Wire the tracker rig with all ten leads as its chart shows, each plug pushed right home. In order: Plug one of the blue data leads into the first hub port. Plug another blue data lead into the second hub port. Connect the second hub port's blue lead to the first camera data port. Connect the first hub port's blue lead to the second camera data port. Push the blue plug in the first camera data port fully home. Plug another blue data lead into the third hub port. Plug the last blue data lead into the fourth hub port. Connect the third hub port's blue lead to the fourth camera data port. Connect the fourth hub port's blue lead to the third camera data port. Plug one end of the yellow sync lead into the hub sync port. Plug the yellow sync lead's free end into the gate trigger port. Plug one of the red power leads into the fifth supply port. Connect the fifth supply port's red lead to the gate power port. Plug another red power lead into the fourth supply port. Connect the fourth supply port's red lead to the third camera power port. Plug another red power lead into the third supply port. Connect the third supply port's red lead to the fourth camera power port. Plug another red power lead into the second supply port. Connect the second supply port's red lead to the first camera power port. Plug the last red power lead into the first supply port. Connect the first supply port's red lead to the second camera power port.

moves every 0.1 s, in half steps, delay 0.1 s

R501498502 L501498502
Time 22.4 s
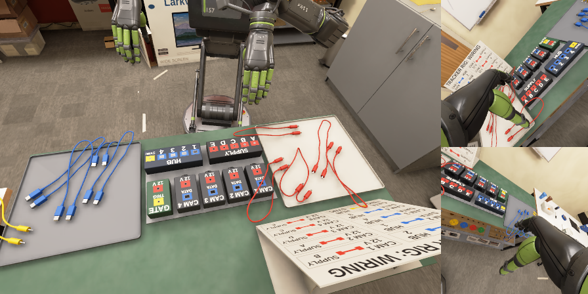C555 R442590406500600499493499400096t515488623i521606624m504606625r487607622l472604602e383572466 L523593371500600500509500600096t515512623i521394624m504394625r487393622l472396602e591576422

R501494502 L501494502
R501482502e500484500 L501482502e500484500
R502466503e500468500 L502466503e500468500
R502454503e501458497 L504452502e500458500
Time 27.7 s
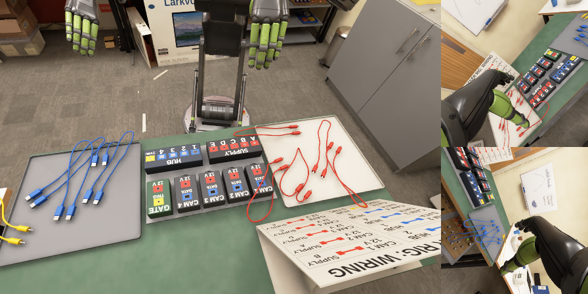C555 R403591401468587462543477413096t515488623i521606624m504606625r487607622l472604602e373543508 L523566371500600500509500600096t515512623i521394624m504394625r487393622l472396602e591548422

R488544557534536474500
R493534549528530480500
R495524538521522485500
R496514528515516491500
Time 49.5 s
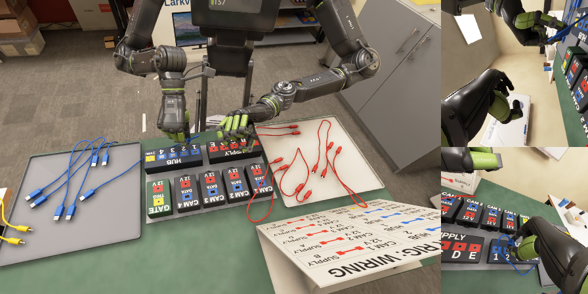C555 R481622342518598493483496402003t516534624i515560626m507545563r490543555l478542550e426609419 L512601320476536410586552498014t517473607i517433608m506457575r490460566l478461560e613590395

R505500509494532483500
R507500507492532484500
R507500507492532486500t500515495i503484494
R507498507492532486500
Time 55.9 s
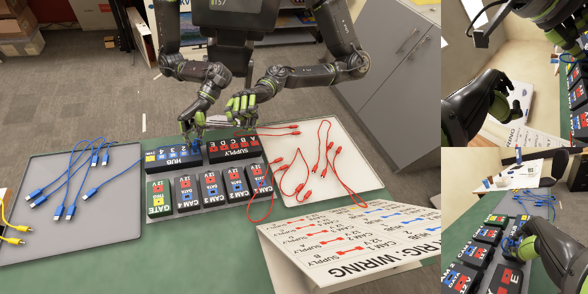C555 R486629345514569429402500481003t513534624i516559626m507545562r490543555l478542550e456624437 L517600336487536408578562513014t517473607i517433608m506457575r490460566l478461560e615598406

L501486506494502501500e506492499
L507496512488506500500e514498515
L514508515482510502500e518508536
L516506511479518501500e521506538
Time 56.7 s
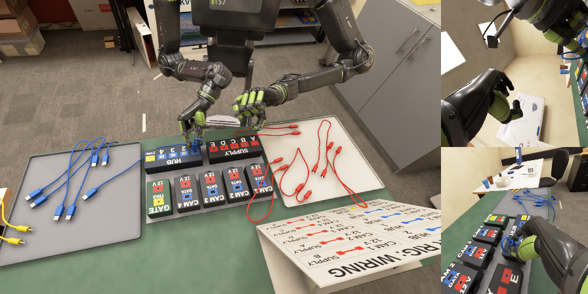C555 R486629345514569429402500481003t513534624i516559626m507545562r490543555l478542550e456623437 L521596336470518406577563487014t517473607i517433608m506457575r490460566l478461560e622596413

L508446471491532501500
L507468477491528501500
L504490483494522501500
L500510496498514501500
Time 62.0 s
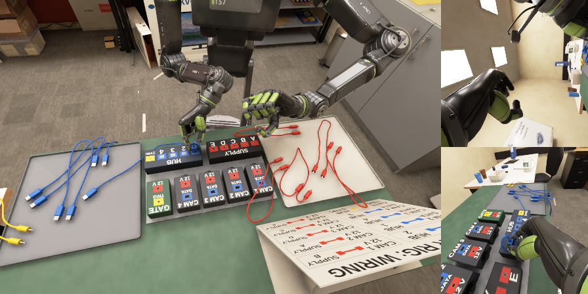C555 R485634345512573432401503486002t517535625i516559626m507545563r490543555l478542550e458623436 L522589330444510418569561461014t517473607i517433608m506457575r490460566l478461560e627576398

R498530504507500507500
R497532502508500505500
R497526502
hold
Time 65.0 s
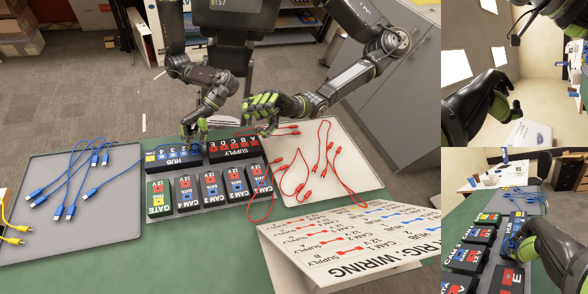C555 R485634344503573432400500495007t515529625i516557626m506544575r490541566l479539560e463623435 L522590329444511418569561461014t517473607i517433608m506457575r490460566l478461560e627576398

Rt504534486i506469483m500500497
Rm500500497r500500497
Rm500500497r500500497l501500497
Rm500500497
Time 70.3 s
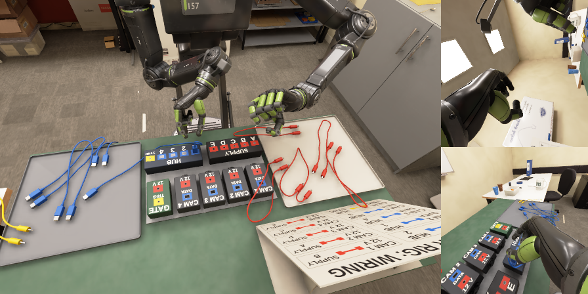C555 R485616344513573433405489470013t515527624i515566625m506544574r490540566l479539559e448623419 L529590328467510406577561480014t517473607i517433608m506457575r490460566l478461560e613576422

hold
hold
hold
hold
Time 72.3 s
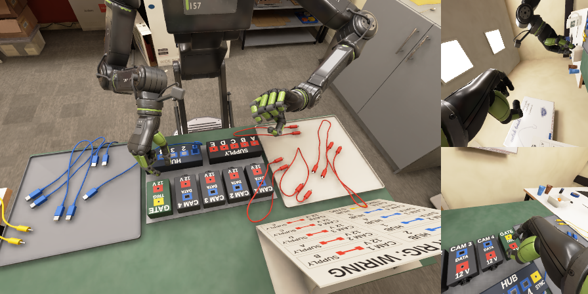C555 R466620317534589470450490414013t515527624i515566625m506544574r490540566l479539559e413615402 L530590328467510406577561480014t517473607i517433608m506457575r490460566l478461560e613576422

R460504478506466510500
R460504478506466510500
R461502479505466511500
R461502479503468512500
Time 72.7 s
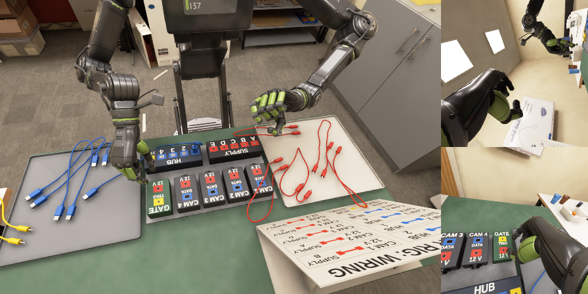C555 R456622312531594484479491403013t515527624i515566625m506544574r490540566l479539559e398605398 L530590328467510406577561480014t517473607i517433608m506457575r490460566l478461560e613576422

R461504479504468514500
R461504479503466512500
R462504481501466513500
R464502484498466513500
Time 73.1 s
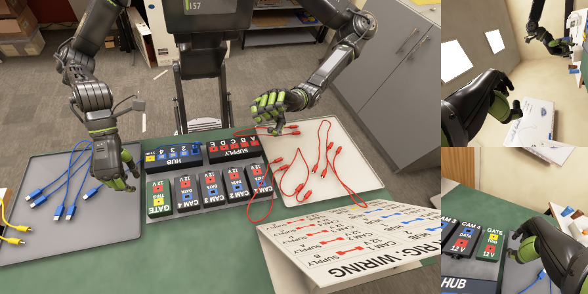C555 R448623308525597493502492400013t515527624i515566625m506544574r490540566l479539559e392599395 L530590328467510406577561480014t517473607i517433608m506457575r490460566l478461560e613576422

R465502489498466513500
R465502493498466513500
R465502496497466511500
R465502496497466511500
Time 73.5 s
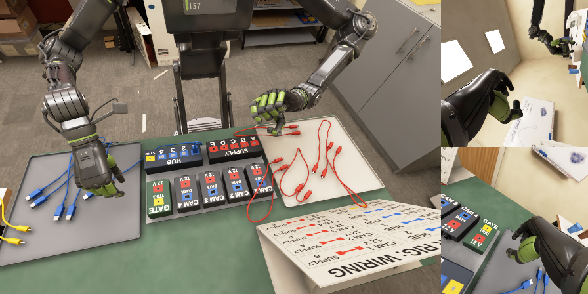C555 R439625305515599498532493405013t515527624i515566625m506544574r490540566l479539559e385590393 L529590328467510406577561480014t517473607i517433608m506457575r490460566l478461560e613576422

R467502497497466511500
R467504497497464511500
R466504498495464510500
R466502498493466511500
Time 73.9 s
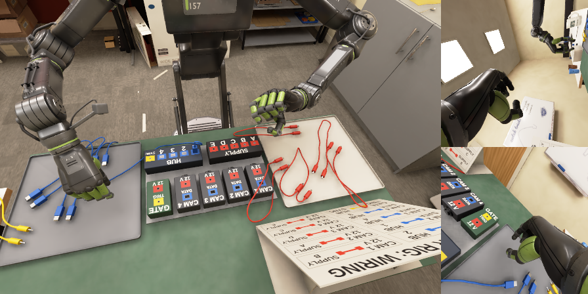C555 R432626304508600499556495417013t515527624i515566625m506544574r490540566l479539559e382586392 L529590328467510406577561480014t517473607i517433608m506457575r490460566l478461560e613576422

R466502498493466511500
R466502498495466510500
R466504498492464510500
R467502497491464508500
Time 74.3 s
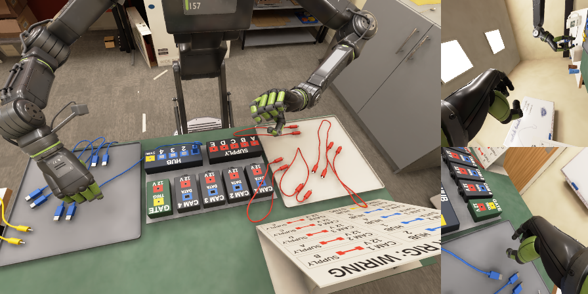C555 R424627302501600494576496435013t515527624i515566625m506544574r490540566l479539559e382584391 L529590328467510406577561480014t517473607i517433608m506457575r490460566l478461560e613576422

R466504498491466508500
R466504498491466508500
R466502498491466508500
R467502499491466508500
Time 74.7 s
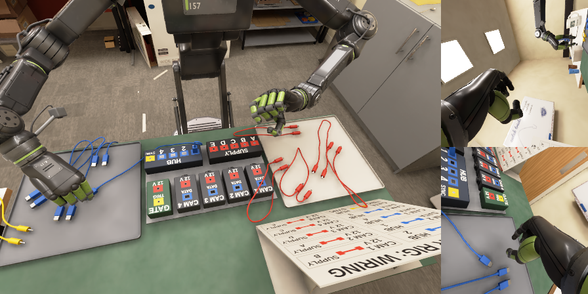C555 R416628301497599487590497457013t515527624i515566625m506544574r490540566l479539559e382583389 L529590328467510406577561480014t517473607i517433608m506457575r490460566l478461560e613576422

R465504500488466507500
R464504499487464506500
R464502499489464505500
R464504499489466505500
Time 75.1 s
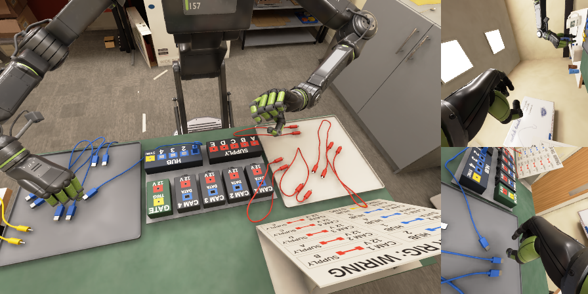C555 R409629300498598479598498480013t515527624i515566625m506544574r490540566l479539559e383582387 L529590328467510406577561480014t517473607i517433608m506457575r490460566l478461560e613576422

R465504500489466505500
R467504499489468505500
R474502500490476504500
R484500501494484501500
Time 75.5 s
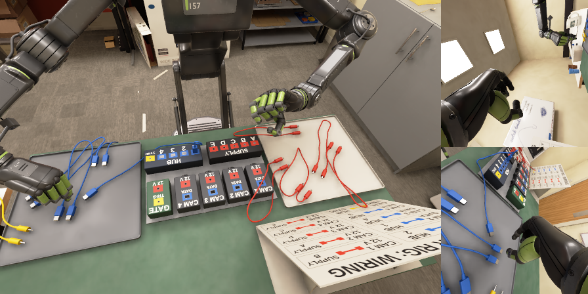C555 R401631299501596471600500504013t515527624i515566625m506544574r490540566l479539559e386580382 L529590328467510406577561480014t517473607i517433608m506457575r490460566l478461560e613576422

R492498503497492499500
hold
hold
hold
hold
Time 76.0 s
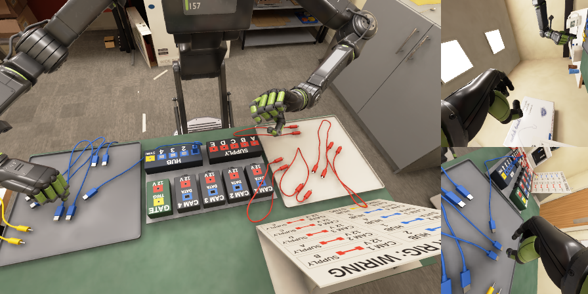C555 R399631299503595469600500509013t515527624i515566625m506544574r490540566l479539559e387579380 L529590328467510406577561480014t517473607i517433608m506457575r490460566l478461560e613576422

R502496503
R505494504
hold
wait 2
R502504503494500501500
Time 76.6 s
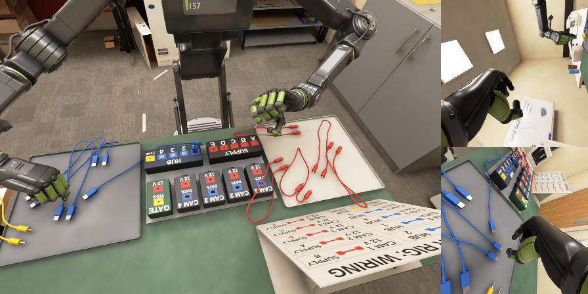C555 R400631299503595469600500509013t515527624i515566625m506544574r490540566l479539559e387579381 L529590328467510406577561480014t517473607i517433608m506457575r490460566l478461560e613576422

R503512508487498498500
R501522513477498498500
R502528515470500497500
R502532518468500498500e476526560
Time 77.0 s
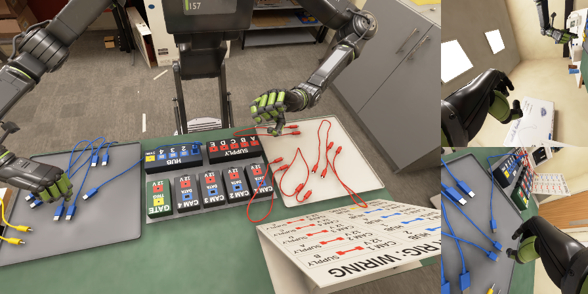C555 R400634300504592460599500510013t515527624i515566625m506544574r490540566l479539559e384583386 L529590328467510406577561480014t517473607i517433608m506457575r490460566l478461560e613576422

R503534517466500498500e482526558
R502536515467500497500
R502534515473500498500
R502530511481500500500
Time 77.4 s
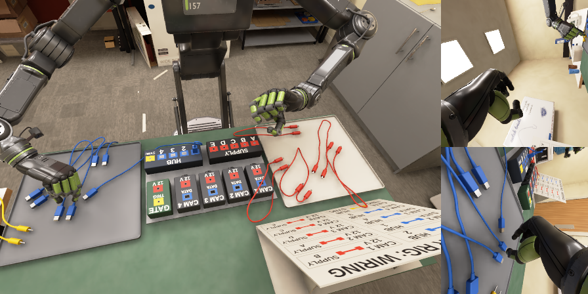C555 R401642303507578438599500510013t515527624i515566625m506544574r490540566l479539559e380590401 L529590328467510406577561480014t517473607i517433608m506457575r490460566l478461560e613576422

R501526506490500499500
R498518501
R499510498
R499502491498500501500
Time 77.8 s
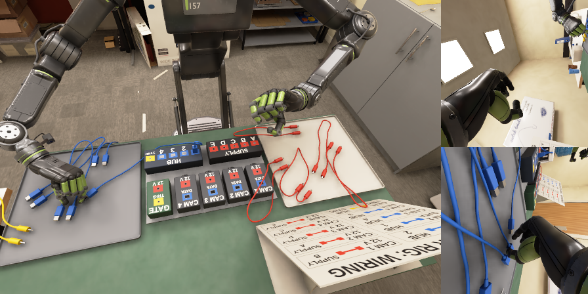C555 R400647303507573433599500510013t515527624i515566625m506544574r490540566l479539559e382593402 L529590328467510406577561480014t517473607i517433608m506457575r490460566l478461560e613576422

R500500488
R500498486
R503500486
R502502492
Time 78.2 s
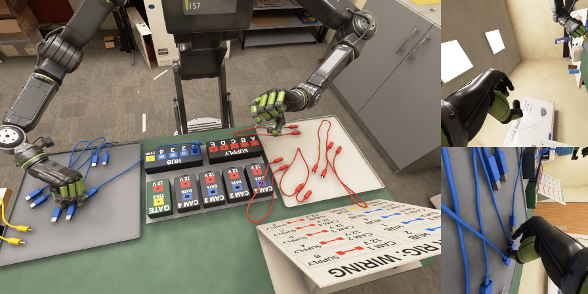C555 R400648300507573432599500510013t515527624i515566625m506544574r490540566l479539559e385594398 L529590328467510406577561480014t517473607i517433608m506457575r490460566l478461560e613576422

R502502499
hold
R501498502
hold
hold
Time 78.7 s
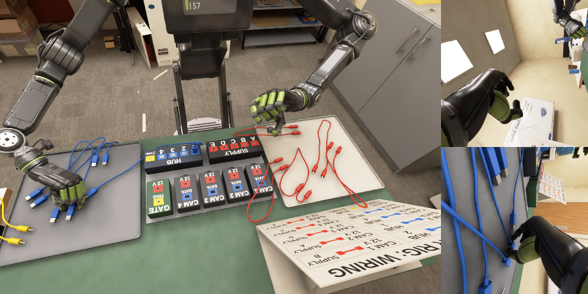C555 R400649299507573432599500510013t515527624i515566625m506544574r490540566l479539559e385594397 L529590328467510406577561480014t517473607i517433608m506457575r490460566l478461560e613576422

R501500502
R501502502
hold
R501502502
hold
hold
Rt500505500i500495500
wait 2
Rt501505500i501493500
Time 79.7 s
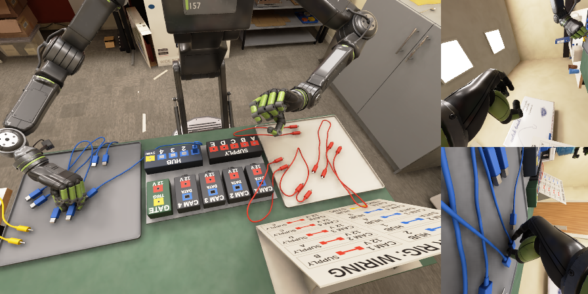C555 R400649299507573432599500510009t514530625i515565626m507544574r490540566l479539559e385594397 L529590328467510406577561480014t517473607i517433608m506457575r490460566l478461560e613576422

Rt501505500
Ri501492500
Rt500500499i501492499
Rt501511496i503484495m500500499r500500499l500501499
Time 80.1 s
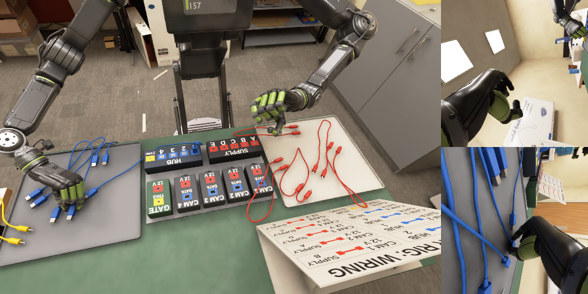C555 R401649299507573432599500510004t515534625i515563627m507544574r490540566l479539559e385594397 L530590328467510406577561480014t517473607i517433608m506457575r490460566l478461560e613576422

Rt503523491i505474489m500500497r500500497l501501498
Rt504531486i507467483l501501497
Rm500500497r500500497
R497500502m500500497r500500497l500500498
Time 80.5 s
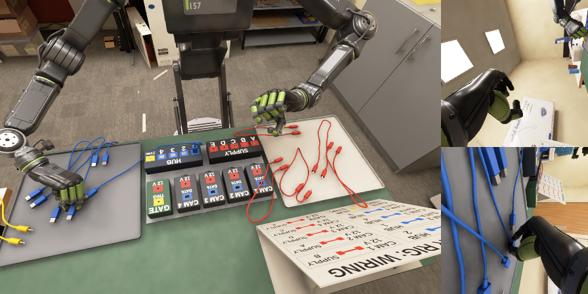C555 R401649299507573432599500510001t515536624i515560626m507544571r490540564l479540557e385594397 L530590328467510406577561480014t517473607i517433608m506457575r490460566l478461560e613576422

R497494502m500500497r500500497l500500498
R498486501m500500497r500500497l500500498
R501474502t503526489i506471487m500500497r500500497l500501498
R499464503t502519493i504479491m500500497l500501498
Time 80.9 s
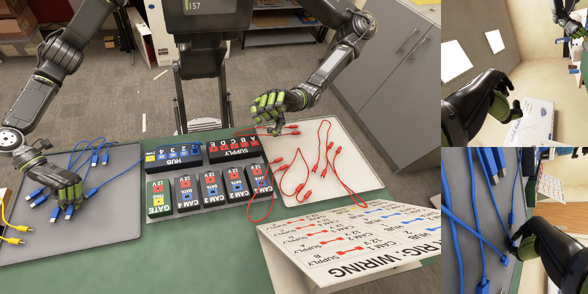C555 R400647299507573432599500510002t515535624i515560626m507544567r490540560l479540554e384593398 L529590328467510406577561480014t517473607i517433608m506457575r490460566l478461560e613576422

R501464502t501514495i503484494m500500497r500501497l500501498
R502474503m500500497l500501498
R501484502l500501498
Rm500501498r500501499
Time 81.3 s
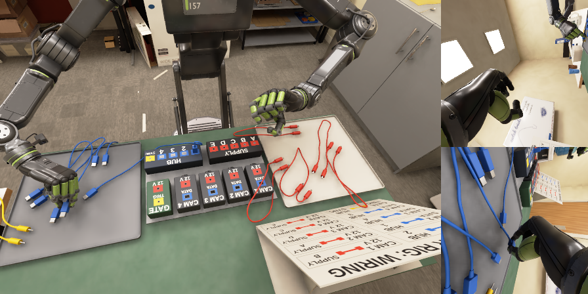C555 R400641299507573432599500510003t515535624i516560626m507544564r490541557l478542551e382591399 L529590328467510406577561480014t517473607i517433608m506457575r490460566l478461560e613576422

hold
R502496503
R502496503t502515495r499501499
hold
hold
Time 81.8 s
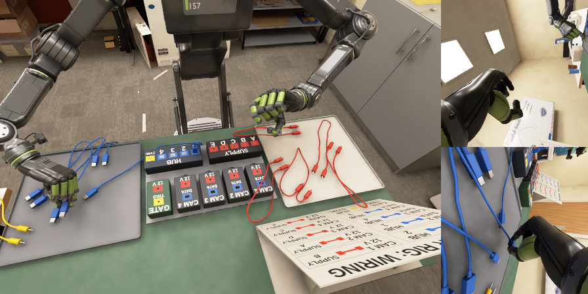C555 R400641299507573432599500510003t515535624i516560626m507545563r490542556l478542551e382591399 L529590328467510406577561480014t517473607i517433608m506457575r490460566l478461560e613576422

R508490502504504500500 L498504501501494502500
R515482502507512500500 L494512501503488501500
R524472501512520500500 L487522506507480503500
R532462502513524499500e476474508 L482528513510474505500
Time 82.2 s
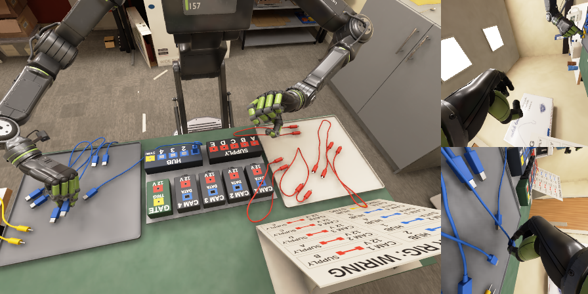C555 R402639299502576435600500504003t515535624i516560626m507545563r490542556l478542551e381590400 L529592328473512404578561486014t517473607i517433608m506457575r490460566l478461560e612579423

R535458504515526498500 L482528520515472505500
R535460504517528497500 L483522522518474506500
R534460502517528497500 L484518527517478508500
R534460502516528495500 L484518531517478508500
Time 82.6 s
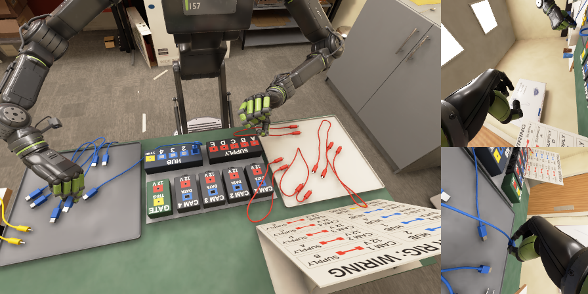C555 R410630300490584447598500481003t515535624i516560626m507545563r490542556l478542551e376583400 L524598332492524403574566511014t517473607i517433608m506457575r490460566l478461560e601601435

R536460501516530492500 L487516529518482506500
R536462501516530492500 L491512524514488503500
R537468503516530492500 L496506517508492502500
R536478506517532489500t503515495r500501500 L499502510
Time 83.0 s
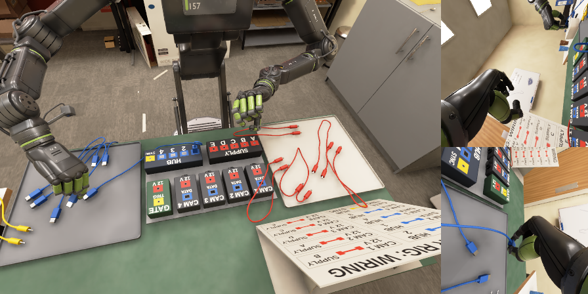C555 R416624300484590459592499462003t515535624i516560626m507545563r490542556l478542551e375580398 L522602337501533406570567524014t517473607i517433608m506457575r490460566l478461560e600601435

R536486506517532489500
R535492504515530491500
R534496505514530489500
R535498507513530487500
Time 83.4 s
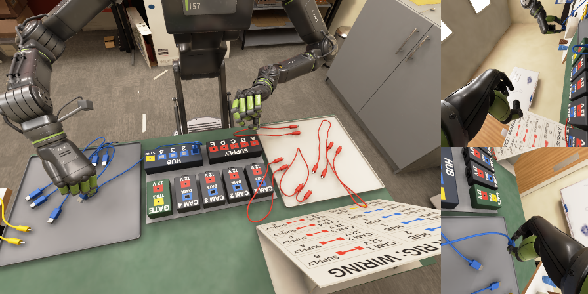C555 R424622302484596476579498439003t516535624i516560626m507545563r490543556l478542551e379582393 L522602338501534406570567525014t517473607i517433608m506457575r490460566l478461560e600602435

R532496506513532487500
R534496505512532485500
R534496505510530486500
R533498508510530486500
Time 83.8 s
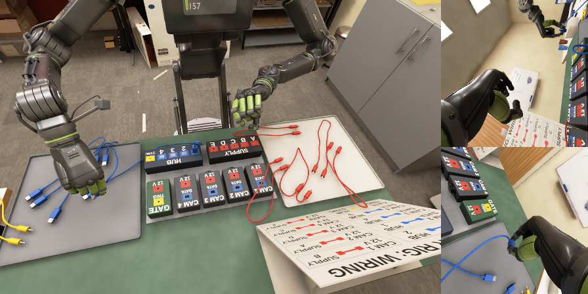C555 R432622303490599488562497422003t516535624i516560626m507545563r490543556l478542551e383586391 L522602338501534406570567525014t517473607i517433608m506457575r490460566l478461560e600601435

R533498508509530485500
R532498506508532483500
R531498509508532483500
R531496512507530484500
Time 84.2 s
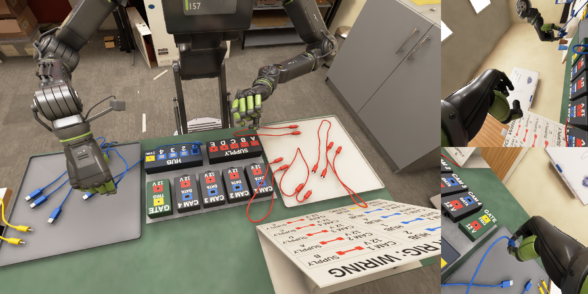C555 R438622304499600496544497410003t516535624i516560626m507545563r490543556l478542551e386589390 L522602338501534406570567525014t517473607i517433608m506457575r490460566l478461560e600601435

R531496516504530483500
R530498522504532483500
R529498527503532486500
R528498530503532486500
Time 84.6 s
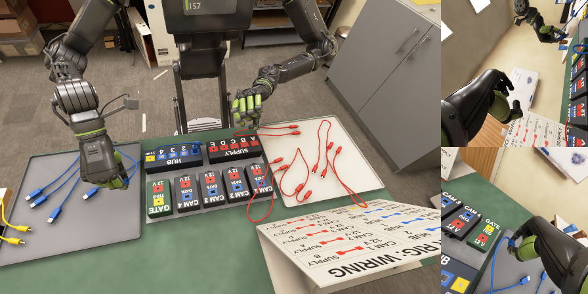C555 R445622308511599498521496402003t516534624i516560626m507545563r490543556l478542551e389594391 L522602338501534406570567525014t517473607i517433608m506457575r490460566l478461560e600601435

R529500532500532486500
R529500532499532484500
R529498532499532484500
R529498532499532487500
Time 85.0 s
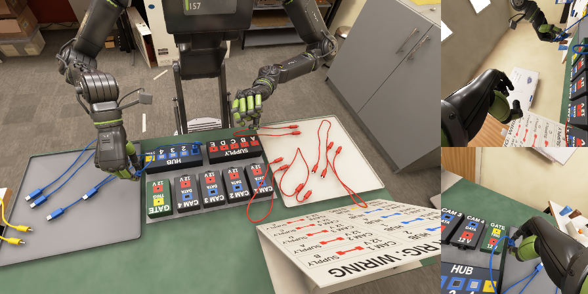C555 R452622315523597494493495400003t516534624i516560626m507545563r490543556l478542551e394602397 L522602338501534406570567525014t517473607i517433608m506457575r490460566l478461560e600601435

R529500532499532487500
R529500532496532486500
R529500532496532486500
R530500533494532487500t503517495i502483494
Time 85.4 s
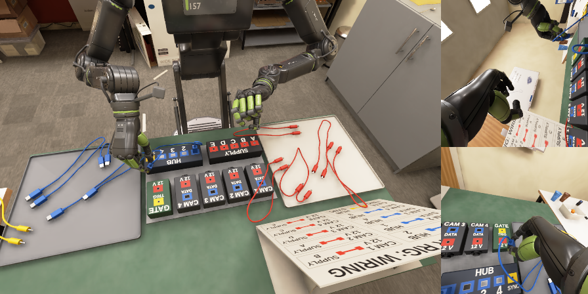C555 R458622321531594485468495405003t516534624i516560626m507545563r490543556l478542551e401610402 L522602338501534406570567525014t517473607i517433608m506457575r490460566l478461560e600601435

R530500533494532487500t503515495i502484495
R529500532492532486500
R529500532492532486500
R530500533493532488500
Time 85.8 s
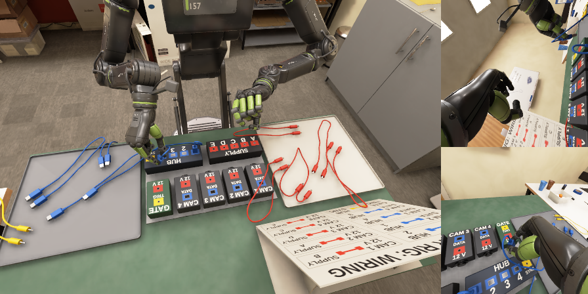C555 R465622328536589471445495416003t516535624i516560626m507545562r490543556l478542551e411617409 L522602338501534406570567525014t517473607i517433608m506457575r490460566l478461560e600601435

R530500533491532489500
R530500533489532490500t500516495i503481493
R530500533489532490500t500515495i503483493
R529502532489532490500i503483494
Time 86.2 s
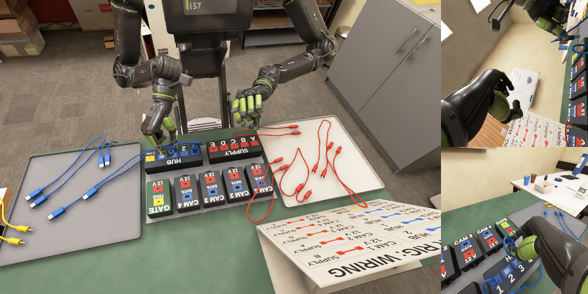C555 R471622334534583456426495433003t515534624i515560626m507545562r490543556l478542551e424622417 L522602338501534406570567525014t517473607i517433608m506457575r490460566l478461560e600601435

R522506529488532491500
R517510524486532492500
R513514520486532492500e535504530
R511516517486532492500e532502525
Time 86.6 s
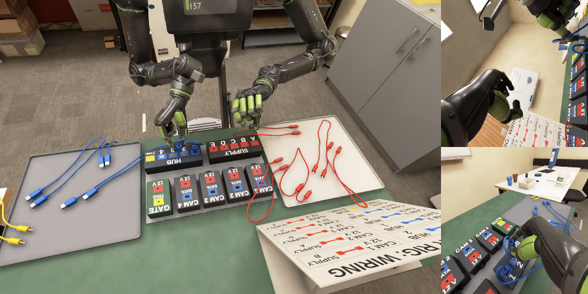C555 R475624339526576441412494454003t515534624i516560626m507545562r490543556l478542551e433624424 L523602338501534406570567525014t517473607i517433608m506457575r490460566l478461560e600601435

R509516518487532494500e535502523
R509516518487530494500
R507514515488526496500
R504510510492518498500
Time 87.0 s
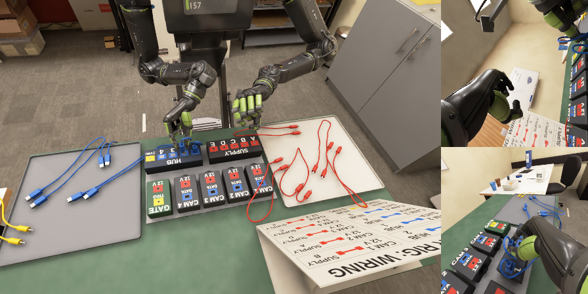C555 R477627342516569430404495473003t515534624i516560626m507545562r490543556l478542551e439625428 L523602338501534406570567525014t517473607i517433608m506457575r490460566l478461560e600601435

R501504506496510500500
hold
hold
hold
